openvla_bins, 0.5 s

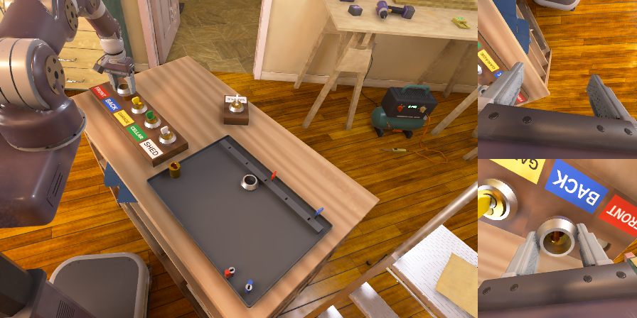R -432 -268 1080, -7 65 76, -98 -19 7, 56. L -633 -218 728, -7 65 76, -99 4 -13, 94. Base. Camera 1555, 7 -65 -76

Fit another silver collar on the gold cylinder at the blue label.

127 134 135 128 128 128 123 128 128 128 128 128 128 255 128 128 128
